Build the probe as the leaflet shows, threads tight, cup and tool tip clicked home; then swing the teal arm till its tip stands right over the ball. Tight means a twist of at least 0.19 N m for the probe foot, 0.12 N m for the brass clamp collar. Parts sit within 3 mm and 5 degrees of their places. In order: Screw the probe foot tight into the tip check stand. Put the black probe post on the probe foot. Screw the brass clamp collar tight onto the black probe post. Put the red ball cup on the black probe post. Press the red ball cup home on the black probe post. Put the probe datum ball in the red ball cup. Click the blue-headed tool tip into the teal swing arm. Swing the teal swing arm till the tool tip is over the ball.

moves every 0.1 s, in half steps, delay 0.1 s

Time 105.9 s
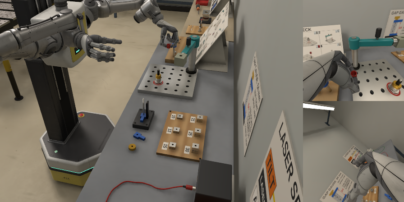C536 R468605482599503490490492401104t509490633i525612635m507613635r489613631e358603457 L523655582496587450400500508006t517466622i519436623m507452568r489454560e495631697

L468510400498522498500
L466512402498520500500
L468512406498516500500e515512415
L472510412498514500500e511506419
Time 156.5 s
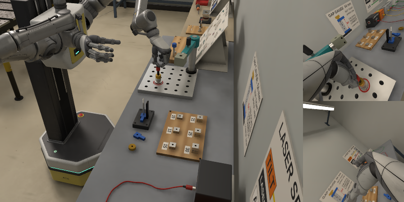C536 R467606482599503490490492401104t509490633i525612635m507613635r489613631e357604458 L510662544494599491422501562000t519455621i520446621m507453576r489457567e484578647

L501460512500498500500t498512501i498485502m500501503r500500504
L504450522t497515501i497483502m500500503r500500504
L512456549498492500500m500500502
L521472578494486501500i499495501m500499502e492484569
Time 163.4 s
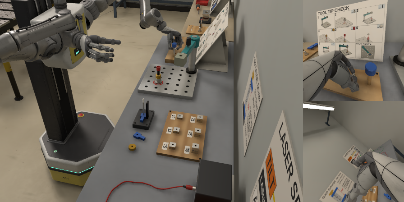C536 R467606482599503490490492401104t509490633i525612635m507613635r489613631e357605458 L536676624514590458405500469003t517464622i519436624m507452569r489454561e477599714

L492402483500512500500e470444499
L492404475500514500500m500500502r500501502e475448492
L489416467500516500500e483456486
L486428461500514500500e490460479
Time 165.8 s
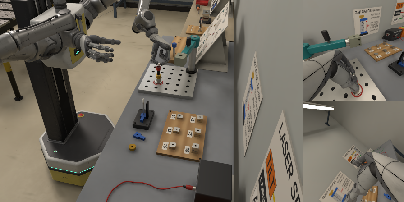C536 R467606482599503490490492401104t509490633i525612635m507613635r489613631e357604458 L510659543486590458405501532003t517463622i519437623m507451568r489453560e489585658

L498510502t500497499m500501503r500501503
L498504502t500497499m500501503
Lt500497499m500500502r500501502
hold
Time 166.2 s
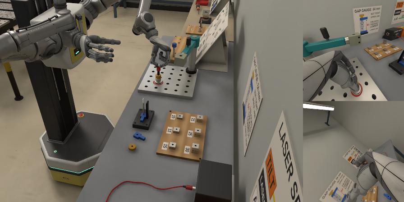C536 R467606482599503490490492401104t509490633i525612635m507613635r489613631e357605458 L510661543486589457405501532003t517464622i519436624m507452571r489454563e490587658

hold
hold
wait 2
L500500504
hold
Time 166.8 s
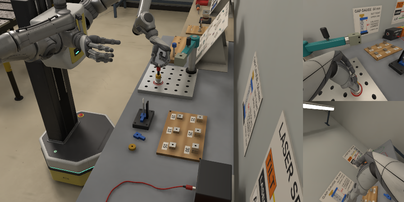C536 R467606482599503490490492401104t509490633i525612635m507613635r489613631e357604458 L510661543486589457405501532003t517464622i519436624m507452571r489455563e491588658

hold
Lt500496499i500504498
Li500503499
L498500502500498500500t500499500i500501500
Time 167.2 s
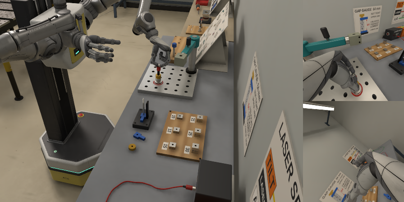C536 R467606482599503490490492401104t509490633i525612635m507613635r489613631e357604458 L511661544486589457405501532003t517464622i519437624m507452571r489455563e491588658

L498500502500496500500t500501500i500499500
L498500502500496500500
L498498502t500501500i500499500
L501486508t500502500i500499500
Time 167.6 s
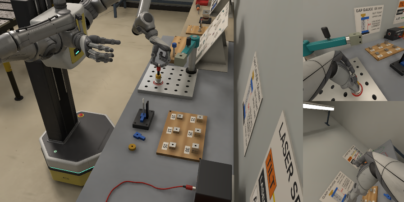C536 R467606482599503490490492401104t509490633i525612635m507613635r489613631e357604458 L511661544487590457404500529004t517465621i519435624m507452571r489455563e490588658

L503472516t499504500i500497500
L505458528t499507500i499492500m500500503r500501502
L510456539500498500500t499509501i499490500m500501505r500501505e481468536
L516468565498492500500t498511501i498489500m500500506r500501506e483476554
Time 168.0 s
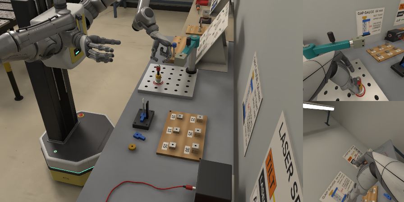C536 R467606482599503490490492401104t509490633i525612635m507613635r489613631e357604458 L512655547487589457404501529013t516470622i518429624m507452573r489456565e489584661

L522482588498486500500t498511502i498489500m500500505e487490574
L527496602498480500500t498511506i499489504r500500503e489504583
L530504606498478500500t498507504m500500502e487510581
L527508604498476502500t500503501e485512580
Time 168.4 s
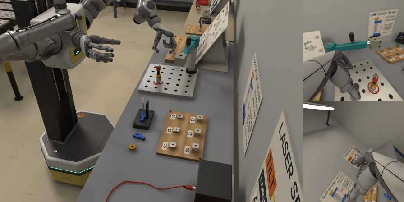C536 R467606482599503490490492401104t509490633i525612635m507613635r489613631e357605458 L517652566493589454402501518034t514484626i516415626m507453579r489457571e485582677

L525508604498472502500t500501500i500499501e483512578
L525506604498472500500e479514574
L527506604496472500500e476514572
L527508604496474500500e472516571
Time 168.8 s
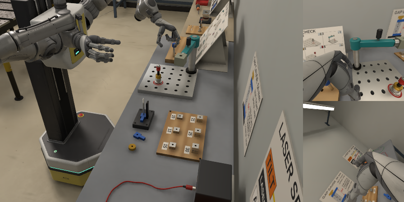C536 R467606482599503490490492401104t509490633i525612635m507613635r489613631e356605457 L523654588502587451400501498037t513486627i516412628m507453580r489456571e481584694

L527508604498476500500
L525508598500480500500
L524504588500482500500
L516504567500488500500e475508538
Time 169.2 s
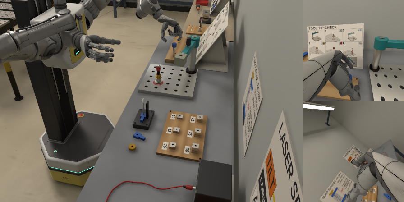C536 R467606482599503490490492401104t509490633i525612635m507613635r489613631e356605457 L530655609510586451402500481037t513486627i516412628m507453580r489456571e474588710

L510502545500494500500
L504500522
L501500508500498500500
hold
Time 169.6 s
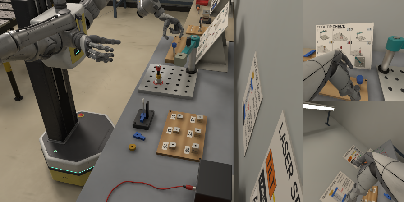C536 R467606482599503490490492401104t509490633i525612635m507613635r489613631e356605458 L532656617512586451403500477037t513486627i516412628m507453580r489456571e470590717

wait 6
L498498500
hold
hold
hold
L500504498t501496496i500504497
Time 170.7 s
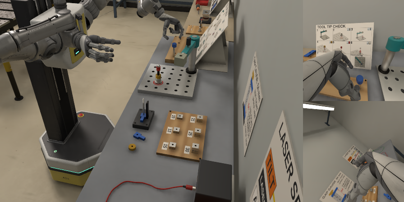C536 R467606482599503490490492401104t509490633i525612635m507613635r489613631e356605458 L532656617512586451403500477037t513486627i516412628m507453580r489456571e470590717

L499512492t501495495i500505495
L501520488t501496496i500505496
L503524488i500504498
L503526486i500504500
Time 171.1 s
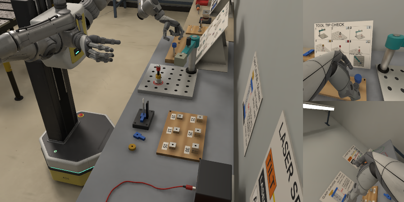C536 R467606482599503490490492401104t509490633i525612635m507613635r489613631e356605458 L533659615512586451403500477029t514481622i516418624m507453580r489456571e472591715

L503526486t500499500i500505500
L501522488500500500500t500498500i500505500
L501516492t501496500i501505500
L500508498i501505500
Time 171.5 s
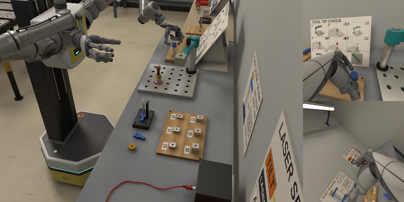C536 R467606482599503490490492401104t509490633i525612635m507613635r489613631e356605458 L533665612512586451403500477025t515480622i517424623m507453580r489456571e476594712

Lt501496500i501505500
Lt501496500i501505500
Lt501495500i500505500
L498498500t501495500i500505500
